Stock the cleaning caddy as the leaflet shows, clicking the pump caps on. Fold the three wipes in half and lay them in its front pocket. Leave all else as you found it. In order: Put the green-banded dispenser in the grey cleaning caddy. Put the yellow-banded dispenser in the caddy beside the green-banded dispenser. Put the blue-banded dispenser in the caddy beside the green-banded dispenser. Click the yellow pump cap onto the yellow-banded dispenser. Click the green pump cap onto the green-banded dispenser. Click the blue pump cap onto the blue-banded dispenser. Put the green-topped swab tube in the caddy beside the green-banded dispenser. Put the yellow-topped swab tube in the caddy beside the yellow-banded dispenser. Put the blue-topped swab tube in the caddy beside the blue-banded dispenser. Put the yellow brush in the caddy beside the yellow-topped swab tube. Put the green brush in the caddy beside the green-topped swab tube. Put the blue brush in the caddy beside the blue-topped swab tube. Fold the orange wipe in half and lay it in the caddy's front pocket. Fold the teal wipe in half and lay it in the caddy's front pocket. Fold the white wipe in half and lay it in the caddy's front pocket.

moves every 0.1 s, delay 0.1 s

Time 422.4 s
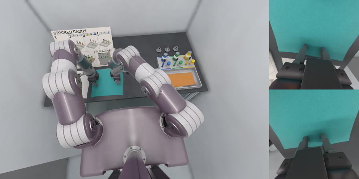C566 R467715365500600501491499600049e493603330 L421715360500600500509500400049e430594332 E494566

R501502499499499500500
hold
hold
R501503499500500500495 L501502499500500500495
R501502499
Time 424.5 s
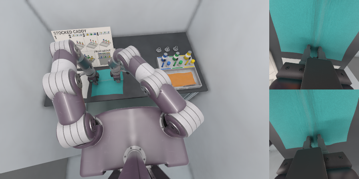C566 R467715366500600500491500600025e493603331 L421715361500600500509500400027e429594332 E494566

L501502499500500500497
R502503497 L501501499
R502503497500500500494 L501501498500500500495
hold
R502502498499500499497 L501502498500500500497
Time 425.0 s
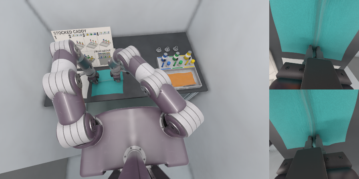C566 R466715366500600501491499600015e493603331 L421715361500600500509500400015e429594332 E494566

hold
R502502498499500500494 L501502499500500500494
R502503498500500500494 L501502499500500500494
R502503498500500500495
L501501499
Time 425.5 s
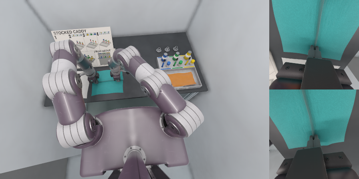C566 R467715366500600500491500600004e493603331 L421715361500600500509500400004e429594332 E494566

L501501499500500500495
R502502498 L501502499
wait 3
R502503498 L501501499
hold
hold
R502499498 L501497499
R502495498 L501493499
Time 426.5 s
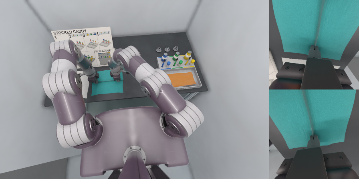C566 R467715366500600500491500600002e493603331 L421715360500600500509500400002e430594332 E494566

R502488499 L501487499
R502481499 L502482498
R502476498 L502476499
R502473499 L502473499499499500500
R502469499 L502469499
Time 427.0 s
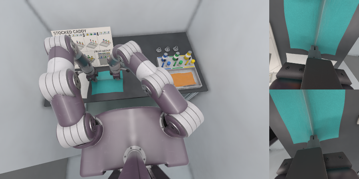C566 R467706365500600500491500600002e494596330 L421706360500600501509501400002e430587330 E494566

R502465499 L502465499
R503463499 L502463500
R505463499 L504464500
R508465500499500500500 L508465500499500499500
R511468501 L511467501
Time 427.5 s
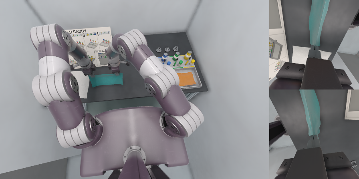C566 R468687365500600500491500600002e497580327 L423687360500600500510500400002e433572324 E494566

R515473501 L514472502
R517478501 L516477503
R516482502 L515482502
R513485501 L513486501
R510489500 L510489501
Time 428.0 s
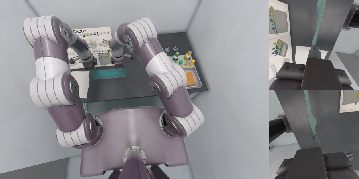C566 R476675366500600500491500600002e503569325 L430674362500600500509500400002e437562319 E494566

R508492500 L507492501
R505495500 L504495500
L502498500
hold
hold
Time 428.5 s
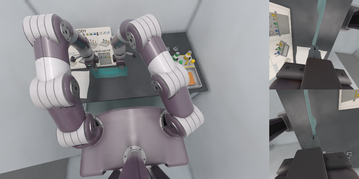C566 R478672366500600499491501600002e506566324 L432672362501600499510499400002e440560318 E494566

hold
B500498500
B500490500
B500479500
B501467500
B501456499
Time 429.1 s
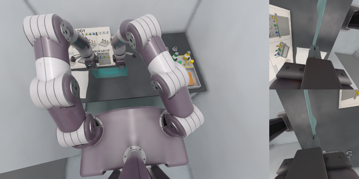C566 R480672367501600500491500600002e508566324 L434672363501600499510499400002e442560319 E494566

B501447499
B501441499
B501438499
B500437500
B501439500
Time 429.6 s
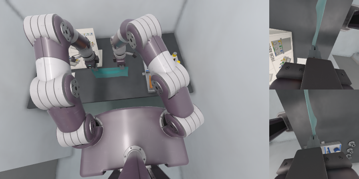C566 R478672366500600499491501600002e506566324 L432672362500600499509499400002e440560318 E494566

B501444499
B501451499
B500461499
B500472500
B500484500
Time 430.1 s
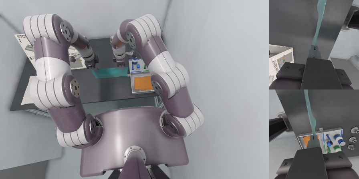C566 R477672366499600499491501600002e504566324 L431671362500600499510499400002e438560318 E494566

hold
hold
hold
hold
hold
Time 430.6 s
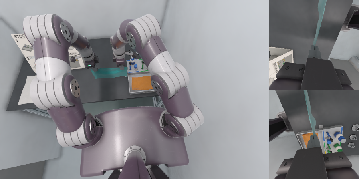C566 R479672366500600500491500600002e506566324 L433672362501600499510499400002e440560318 E494566

hold
hold
R504499500 L504499499
R509499500 L509499500
R515499501 L515499501
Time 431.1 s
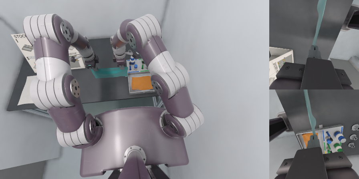C566 R478672366500600500491500600002e506566324 L432672362501600499510499400002e440560318 E494566

R520499502 L520499502
R525499503 L524499502
R529499503 L528498503
R533498504 L533498504
R537498505 L537499504
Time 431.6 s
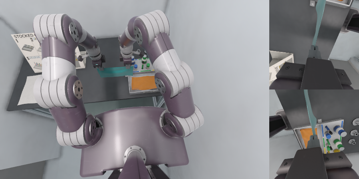C566 R490672368500600500491500600002e512563326 L444672364500600499510499400002e446560319 E494566

R539499505 L539499504
R539499504 L539498504
R538498505 L539498504
R538498505 L539499504
R538499505 L538499504501500500500
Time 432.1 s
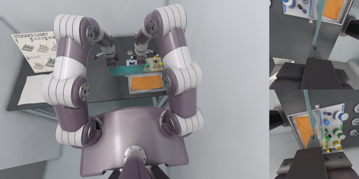C566 R510671371499600500491500600002e524560328 L464671367500600499510499400002e458562320 E494566

R538499505 L538499504
R538498505 L538498504
R537498504501500499500 L538499504
R534499504 L534499504
R529499504 L529499503
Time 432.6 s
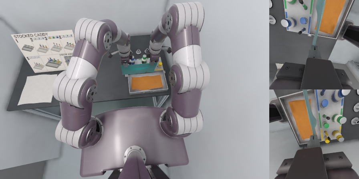C566 R531671374500600500491500600002e536559330 L485671370499600500510500400002e470566321 E494566

R523499503 L524499502
R519498502 L520499502
R514498501 L514499501
R510499501 L509499500
R504499500 L505499500
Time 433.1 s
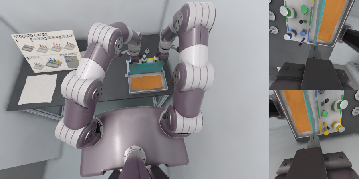C566 R544671376500600500490500600002e543560330 L498671371499600500510500400002e476570321 E494566

hold
hold
R499499499500500501500
hold
hold
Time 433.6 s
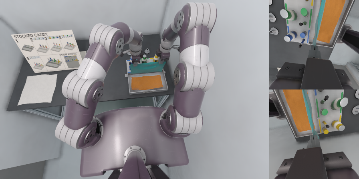C566 R545671376500600500490500600002e544560331 L500671372500600500510500400002e477571321 E494566

hold
hold
R498498498 L498499498
L497499498
R498499498
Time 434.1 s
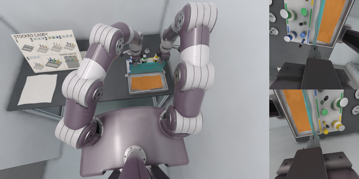C566 R545671376499600500491500600002e544560330 L499671372500600500510500400002e477570321 E494566

hold
hold
hold
hold
R499501499 L499502499
R499505499 L499505499
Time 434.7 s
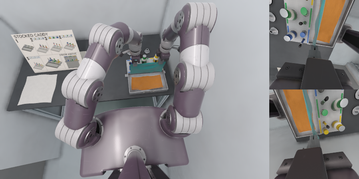C566 R545671376499600500491500600002e544560330 L499671372500600500510500400002e477570321 E494566

R499509500 L499509499
R499511500 L498512500
R499513500501499499500 L498513500
R498514501 L499513501
R498514502 L499514502
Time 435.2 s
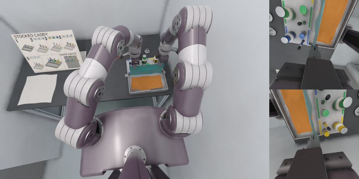C566 R545677376500600500490500599002e543564333 L499677372500600500510500400002e477574323 E494566

R499512503 L499514502
R500511498 L499512497
R500508492 L499508493
R500506487 L500506488
R501506485 L501506485
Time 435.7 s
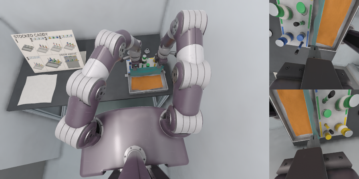C566 R545684375500600501490499599002e543568335 L499684371500600500510500400002e478578324 E494566

R501506486 L501506485501500500500
R501506486501500500500 L500507486
R501507486502500500500 L500506486502500500500
R501507486 L500506486
R501506486502500500500 L500507486502500500500
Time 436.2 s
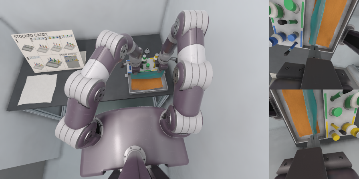C566 R545688368500600502490498599002e544568335 L500688364500600503510503400002e480577322 E494566

R500507487 L500508487502500500500
R500509488502500500500 L500509488502500500500
R501510488503500500500 L500510488502500500500
R501509488 L501509489503500500500
R501509489502500500500 L500509488503500501500
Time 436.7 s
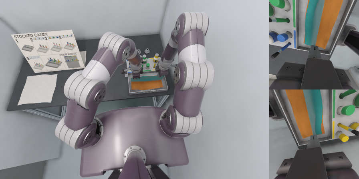C566 R546693362499600506490494599002e545570335 L500693357500600506510506401002e482577320 E494566

R500510489503500500500 L500509489
R500510490503500500500 L500511489502500500500
R500510490503500501500 L500511490503500500500
R500511489 L500511490503500500500
R500511488502500500500 L500511489502500500500
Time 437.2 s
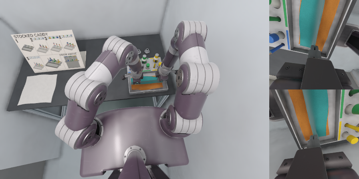C566 R547700357499599511490489599002e545574331 L501700352499599511510511401002e485580318 E494566

R500511489502500500500 L500511490502500500500
R500511490503500500500 L499511491503500500500
R500511490503500500500 L500511491503500500500
R500511491502500500500 L500511492503500500500
R500510492502500500500 L500510493
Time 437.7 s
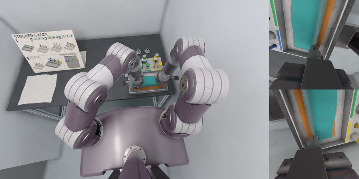C566 R547706352499599515490485598002e546582322 L501706347498599515510515402002e487585316 E494566

R500508494502500500500 L500507494502500500500
R500505495 L499505495
R499502496501500500500
L499500499
hold
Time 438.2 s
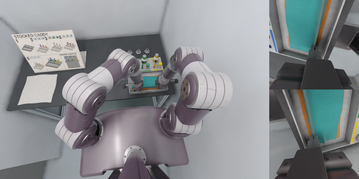C566 R547710350499598517490483598002e546587316 L501710345498598517510517402002e487589313 E494566

hold
R500500497 L499500498
R500500495500500500510 L500500497500500500510
R500500496500500500508 L500500498500500500508
R500501498500500500508 L499501499501500500513
L499501499
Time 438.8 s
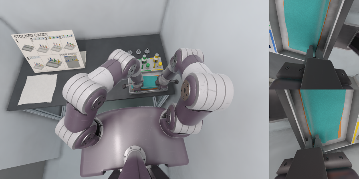C566 R547710349498598517490483598010e546588315 L501710345498599517510517402011e487589313 E494566

R499500499500500500513 L499501499500500500514
hold
L499499499
R500496499 L499495499
R500492499 L499492498
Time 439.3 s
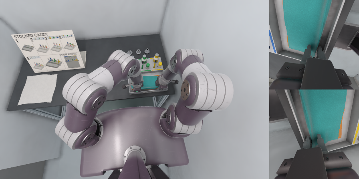C566 R547711349498599517490483598024e546588315 L501711345498598517510518402024e487590313 E494566

R499488499 L499489498
R499485498 L499485499500500500503
R499481500499500500500 L499481500498500500500
R498479500497501500507 L498479500497500500504
R497480502494501499500 L497481501495500500500
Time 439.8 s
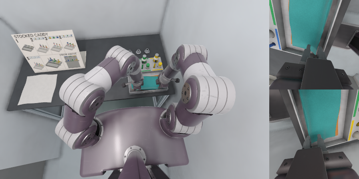C566 R547704349498599517490483598024e546581315 L501704345498599517510517402027e487583313 E494566

R496482503492500499500 L496482502493500499500
R496484503492500499503 L496484503492500499503
R496485502493500499500 L496485503493500499500
R496488500494500500500 L497486501494500499500
R497490499495500500500 L498489500495500500500
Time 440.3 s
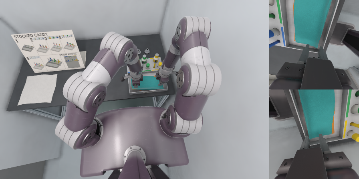C566 R546694350499600505490495599034e545569330 L500694346500600505510505401034e484574316 E494566

R499493499 L498493500497500500500
hold
R499499500500500499503 L499499500500500500503
Re500498513
R499499499500500500500
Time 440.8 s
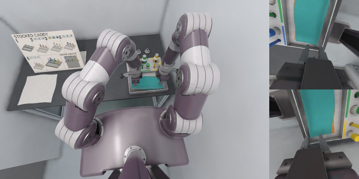C566 R545691351500600500491500600037e544567330 L499691347500600500510500400034e482572318 E494566

hold
hold
hold
B500504500
B500511500
